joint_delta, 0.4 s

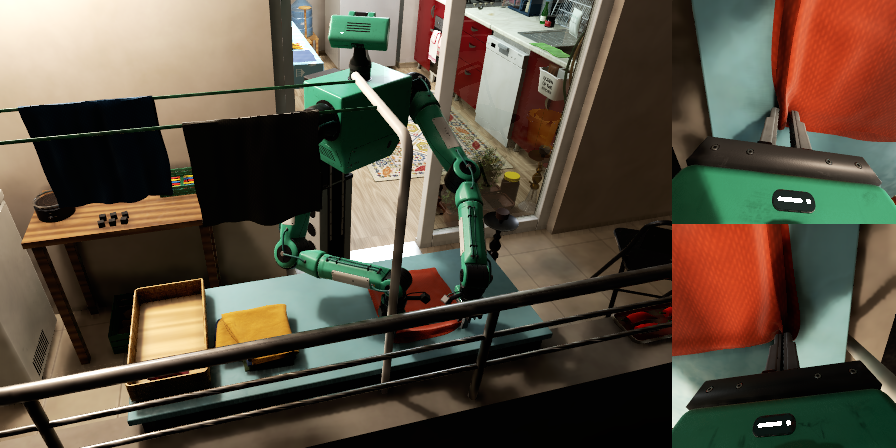R joints 19 25 -21 91 30 -100 -45, 561 -301 829, 0 0 -100, 90 -43 0, 1. L joints 65 -13 -98 28 81 -72 -71, 665 -79 813, -7 4 -100, -90 43 8, 17. Torso joints 770. Base. Camera 1280 -1140 2013, -62 53 -58, 64 77 1

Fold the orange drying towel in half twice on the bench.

R500500500499500500500499 L498510501519501490507491 B500500500
